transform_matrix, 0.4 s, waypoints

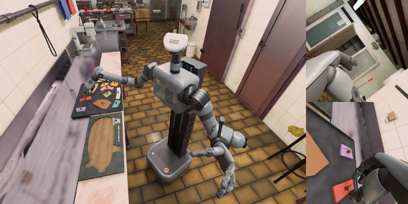R 484 -614 97, 19 -42 -89, 93 37 2, 25, tips 16 26 124, 25 68 124, 6 67 125, -13 40 67. L 396 504 436, 97 -18 17, -16 -98 -12, 96, tips 17 13 122, 29 -106 123, 6 -107 125, -18 -107 121. Base. Camera 638 558 874, -45 -60 -66, -80 60 -1
right matrix: -0.321 0.928 0.191 0.484 0.825 0.373 -0.424 -0.614 -0.464 0.021 -0.886 0.097; gripper: 0.025; thumb: 0.016 0.026 0.124; index: 0.025 0.068 0.124; middle: 0.006 0.067 0.125; ring: -0.013 0.040 0.067
left matrix: -0.191 -0.162 0.968 0.396 -0.085 -0.980 -0.181 0.504 0.978 -0.117 0.174 0.436; gripper: 0.096; thumb: 0.017 0.013 0.122; index: 0.029 -0.106 0.123; middle: 0.006 -0.107 0.125; ring: -0.018 -0.107 0.121
base: 0.000 0.000 0.000

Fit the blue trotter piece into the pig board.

right matrix: -0.289 0.931 0.223 0.467 0.819 0.361 -0.447 -0.772 -0.496 0.053 -0.867 0.091; middle: 0.006 0.067 0.124; ring: -0.013 0.041 0.066
left matrix: -0.191 -0.162 0.968 0.396 -0.084 -0.980 -0.181 0.504 0.978 -0.116 0.174 0.436
